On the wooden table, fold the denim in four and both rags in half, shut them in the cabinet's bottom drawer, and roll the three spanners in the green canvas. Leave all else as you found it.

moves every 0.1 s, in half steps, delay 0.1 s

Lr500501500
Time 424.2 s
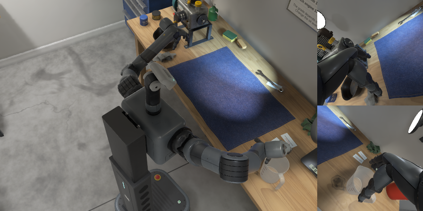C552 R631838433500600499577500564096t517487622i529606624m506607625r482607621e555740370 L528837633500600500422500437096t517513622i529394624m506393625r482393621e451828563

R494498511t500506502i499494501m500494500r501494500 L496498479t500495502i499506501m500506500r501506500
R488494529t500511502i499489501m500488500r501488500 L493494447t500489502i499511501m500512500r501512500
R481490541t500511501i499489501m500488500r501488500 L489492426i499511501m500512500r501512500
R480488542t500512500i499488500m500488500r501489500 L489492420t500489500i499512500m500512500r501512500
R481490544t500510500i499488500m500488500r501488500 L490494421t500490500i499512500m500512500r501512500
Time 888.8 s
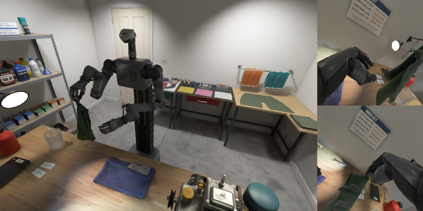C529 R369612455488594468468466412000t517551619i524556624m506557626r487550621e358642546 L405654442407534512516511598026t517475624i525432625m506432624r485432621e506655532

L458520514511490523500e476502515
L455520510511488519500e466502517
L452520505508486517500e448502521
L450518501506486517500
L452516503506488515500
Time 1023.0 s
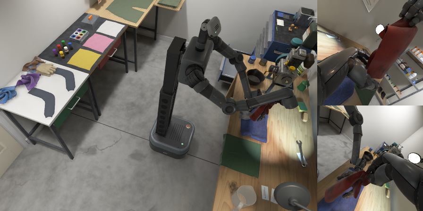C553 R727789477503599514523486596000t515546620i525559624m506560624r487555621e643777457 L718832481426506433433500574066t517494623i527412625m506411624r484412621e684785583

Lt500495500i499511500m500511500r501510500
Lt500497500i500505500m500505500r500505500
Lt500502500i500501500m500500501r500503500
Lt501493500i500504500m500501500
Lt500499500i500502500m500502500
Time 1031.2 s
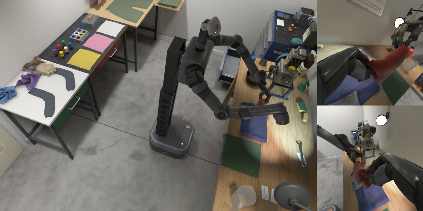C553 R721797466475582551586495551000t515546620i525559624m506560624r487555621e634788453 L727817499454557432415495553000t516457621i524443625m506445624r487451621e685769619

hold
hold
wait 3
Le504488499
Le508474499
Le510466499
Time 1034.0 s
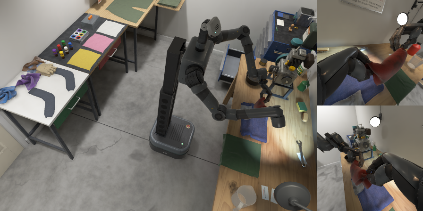C553 R720800467479576562592493540000t515546620i525559624m506560624r487555621e630793455 L727813499459567438414494550000t516457621i524443625m506445624r487451621e689745617

R498522502519520505500 L498470500521496491500e498484502
R498518502519518505500 L500466498521496489500e500476498
R496520503517518506500 L498468498521496489500e501468492
R497520505517520504500 L498468500519494491500
R497520505519520505500e467528507 L498470500519494491500
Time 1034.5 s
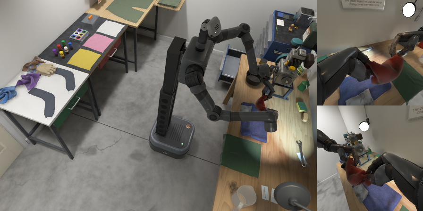C553 R720806468490562578598492519000t515546620i525559624m506560624r487555621e623804460 L727804500470582452411493544000t516457621i524443625m506445624r487451621e689739617

R497520505519520505500e464524501 L498470500521496491500
R497520505517520506500e466524505 L498470498521496491500
R497520505517520506500e464524505 L500470498519496491500
R497520505519520503500e464522505 L500470500521496489500
R497520505519520503500e467522509 L498470500521496489500
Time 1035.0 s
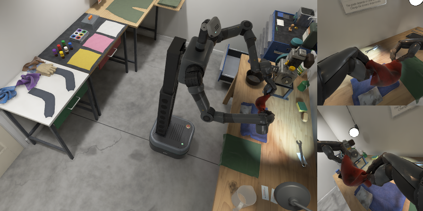C553 R720810470503547588600495499000t515546620i525558624m506560624r487555621e613810461 L727796501479592467408493539000t516457621i524443625m506445624r487451621e689731612

R497520505517518506500e467520507 L496470499519494491500
R497520505519520505500e465520507 L498470498519494491500
R498516502515516504500 L500476500517496492500
R498508502 L500488500
R500502502502502500500
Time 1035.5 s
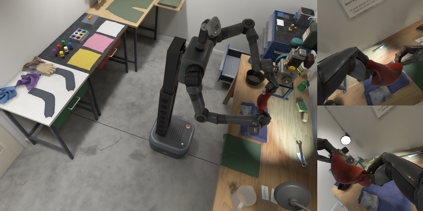C553 R719815471516534593599500483000t515546620i525558624m506560624r487555621e606814464 L727789501489598482406495534000t516457621i524443625m506445624r487451621e689725607

hold
hold
hold
hold
R498500500
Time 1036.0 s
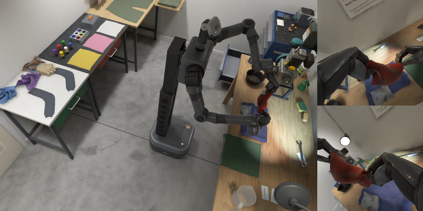C553 R720815471516534593598500483000t515546620i525558624m506560624r487555621e606814464 L728789501488598482406495534000t516457621i524443625m506445624r487451621e689725607

hold
hold
hold
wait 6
Rt505520489i499485494m500493497r500503501
Rt503499499i500501499m500505499r499513501
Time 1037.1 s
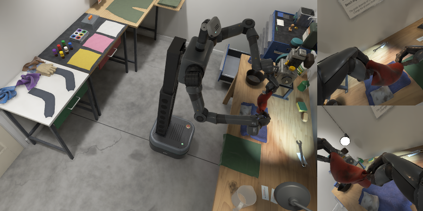C553 R719815471516534593598500483000t515546620i525558624m506560624r487555621e606814464 L727789501489598482406495534000t516457621i524443625m506445624r487451621e689725607

Rt502474503i502517501m500515500r498518501
Rt502467503i502521501m500515500r498521499
Rt501468503i502520501m500516501r499514499
Rt500484501i501509500r499509499
Rt500495500
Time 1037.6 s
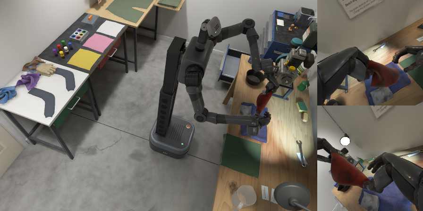C553 R719815471516534593598500483046t517515624i526579625m506577624r485578621e606814464 L727789501489598482406495534000t516457621i524443625m506445624r487451621e689725607

hold
Rt500501500
hold
hold
hold
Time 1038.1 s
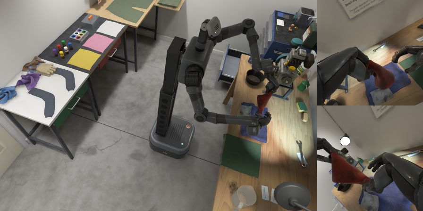C553 R719815471516534593598500483050t517513624i527580625m506580624r484580621e606814464 L727789501489598482406495534000t516457621i524443625m506445624r487451621e689725607

hold
hold
hold
hold
hold
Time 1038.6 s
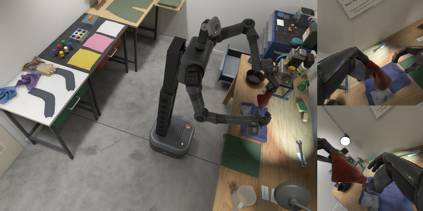C553 R719815471516534593598500483050t517513624i527580625m506580624r484580621e606814464 L727789501489598482406495534000t516457621i524443625m506445624r487451621e689725607

hold
R497502496
R489514479504502499500
R481528462510504499500
R477536453512506498500
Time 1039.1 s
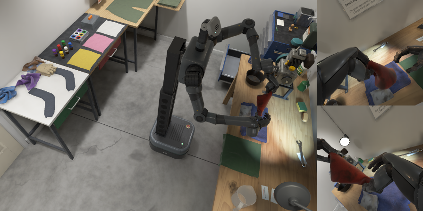C553 R717818467518530594598500481050t517513624i527580625m506580624r484580621e604815464 L728789501488598482406495534000t516457621i524443625m506445624r487451621e689725607

R477536453510506499500
R475536453510506499500
R475536453512506496500
R477534455512506496500
R480532456510504499500
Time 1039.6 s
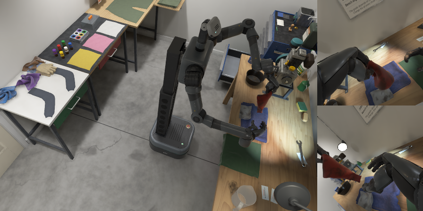C553 R712827456523521595597500476050t517513624i527580625m506580624r484580621e601815463 L727789501489598482406495534000t516457621i524443625m506445624r487451621e689725607

R486520474506502499500
hold
hold
R500498502
hold
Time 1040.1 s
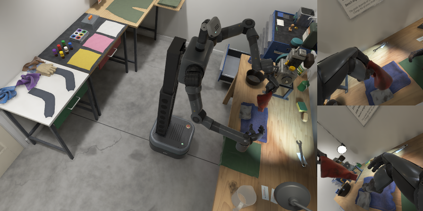C553 R709830451525517595597500475050t517513624i527580625m506580624r484580621e601815461 L727789501489598482406495534000t516457621i524443625m506445624r487451621e689725607

hold
hold
hold
hold
hold
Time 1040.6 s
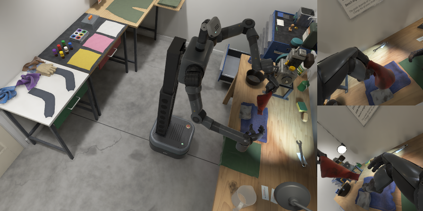C553 R709830451525517595597500475050t517513624i527580625m506580624r484580621e601815461 L727789501489598482406495534000t516457621i524443625m506445624r487451621e689725607

L498500500e507536509
Le514570510
Le513584508
Le509584507
Le506584499
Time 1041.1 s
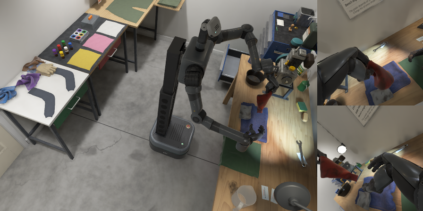C553 R709830451525517595597500475050t517513624i527580625m506580624r484580621e601815461 L727789501488598482406495534000t516457621i524443625m506445624r487451621e692741609

L500502500e501584496
Le498588486
L500500500e493592481
Le488592473
Le483590466
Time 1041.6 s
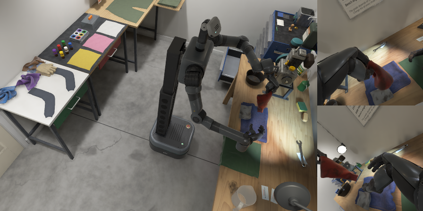C553 R709830451525517595597500475050t517513624i527580625m506580624r484580621e601815461 L727789501488598482406495534000t516457621i524443625m506445624r487451621e691761607

R500500500 L500500500502500500500e478588459
Le473584451
Le466578446
L498502500e461574441
Lm500510495e457566437
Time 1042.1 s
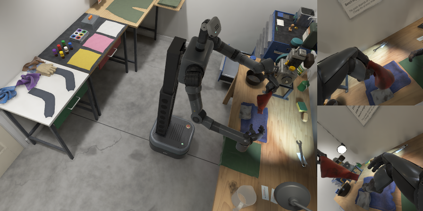C553 R709830451525517595597500475050t517513624i527580625m506580624r484580621e601815461 L727789501488598482406495534000t516457621i524443625m506445624r487451621e685784595

Le454556432
Le451548428
Le449540426
Le447530425
L500500500e457518439
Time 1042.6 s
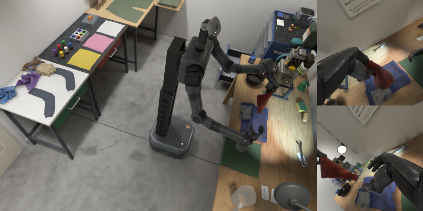C553 R709830451525517595597500475050t517513624i527580625m506580624r484580621e601815461 L727789501488598482406495534000t516457621i524443625m506445624r487451621e672799576

Le479508469
hold
L500498500
hold
hold
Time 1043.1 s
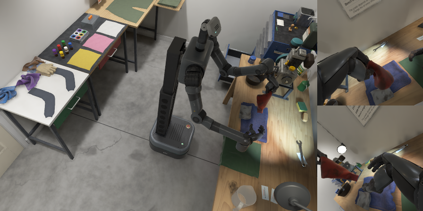C553 R709830451525517595597500475050t517513624i527580625m506580624r484580621e601815461 L727789501488598483406495534000t516457621i524443625m506445624r487451621e666802568

hold
hold
hold
hold
hold
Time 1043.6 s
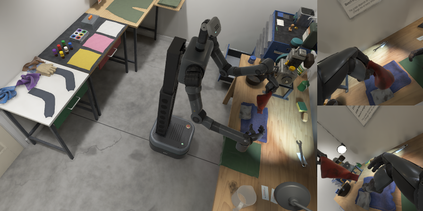C553 R709830451525517595597500475050t517513624i527580625m506580624r484580621e601815461 L727789501489598483406495534000t516457621i524443625m506445624r487451621e666801568

hold
hold
hold
hold
hold
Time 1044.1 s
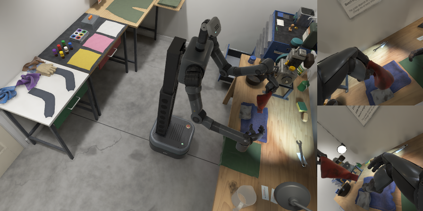C553 R709830451525517595597500475050t517513624i527580625m506580624r484580621e601815461 L727789501489598483406495534000t516457621i524443625m506445624r487451621e666801568

hold
hold
hold
hold
hold
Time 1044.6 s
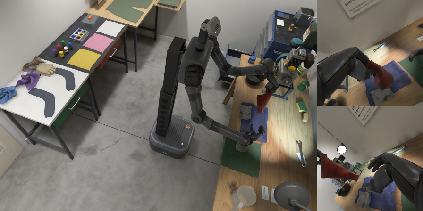C553 R709830451525517595597500475050t517513624i527580625m506580624r484580621e601815461 L727789501489598483406495534000t516457621i524443625m506445624r487451621e666801568

hold
hold
hold
hold
hold
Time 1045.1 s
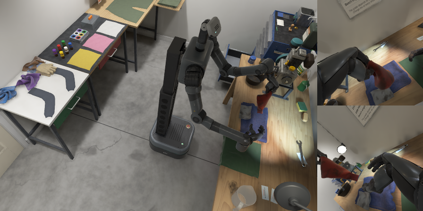C553 R709830451525517595597500475050t517513624i527580625m506580624r484580621e601815461 L727789501489598483406495534000t516457621i524443625m506445624r487451621e666801568

hold
hold
hold
hold
hold
